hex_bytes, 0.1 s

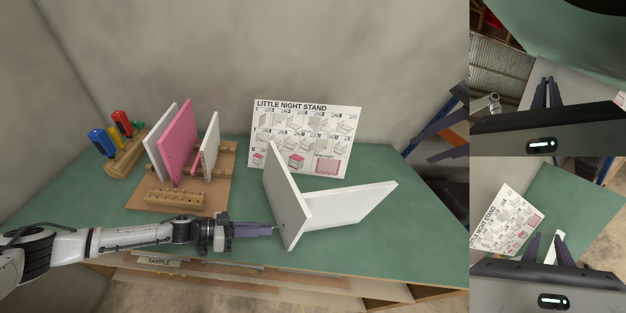R 400 229 269, 18 88 45, 37 36 -86, 36. L 100 530 233, 99 14 8, -14 50 85, 7. Base. Head 6 43. Camera 587, 0 69 73, 100 0 0

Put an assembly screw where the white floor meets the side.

800800800800800800B847FB7F6800800800800FFF800800800800800
